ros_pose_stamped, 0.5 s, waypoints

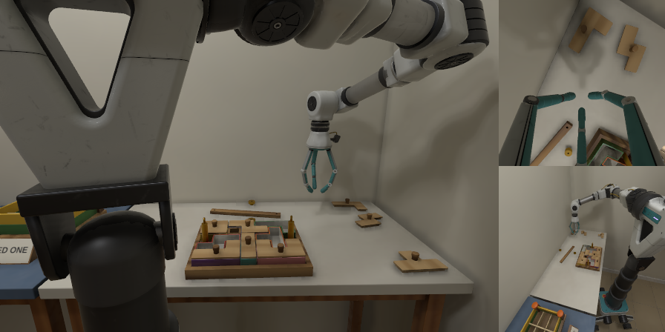R 409 -547 98, 3 -1 -100, -94 33 -3, 30, tips 0 -22 199, 18 11 199, -18 10 199. Base. Camera -301 -80 382, 93 -29 -24, -30 -95 -1
pose: {position: {x: 0.4088, y: -0.5466, z: 0.0982}, orientation: {x: -0.580, y: 0.815, z: -0.011, w: 0.007}}
gripper: {position: 0.0299}
thumb: {thumb_x: 0.0000, thumb_y: -0.0215, thumb_z: 0.1992}
index: {index_x: 0.0185, index_y: 0.0105, index_z: 0.1995}
middle: {middle_x: -0.0185, middle_y: 0.0104, middle_z: 0.1991}
base: {forward: 0.0000, left: 0.0000, turn_left: 0.000}

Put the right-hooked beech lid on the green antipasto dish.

pose: {position: {x: 0.4327, y: -0.6871, z: 0.0705}, orientation: {x: -0.146, y: 0.989, z: -0.009, w: 0.020}}
gripper: {position: 0.0304}
thumb: {thumb_x: 0.0000, thumb_y: -0.0217, thumb_z: 0.1993}
index: {index_x: 0.0185, index_y: 0.0112, index_z: 0.1997}
middle: {middle_x: -0.0190, middle_y: 0.0104, middle_z: 0.1990}
base: {forward: 0.0000, left: -0.0001, turn_left: 0.000}
